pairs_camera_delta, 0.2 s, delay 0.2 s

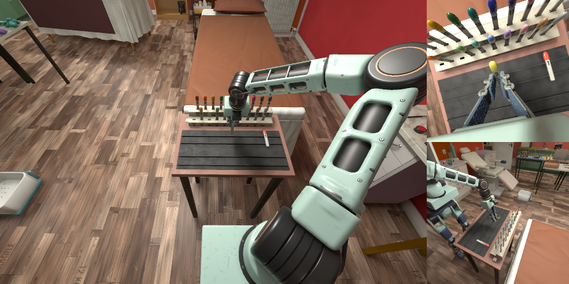R 92 -89 828, 1 32 95, 100 2 -2, 13. Base. Camera 713, 0 -61 -80

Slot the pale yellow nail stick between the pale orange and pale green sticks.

position x=-73 y=-37 z=+23 rotation rx=+15.2 ry=-0.3 rz=-0.4 grip=-5 | base forward=+0 left=+0 turn_left=+0.0
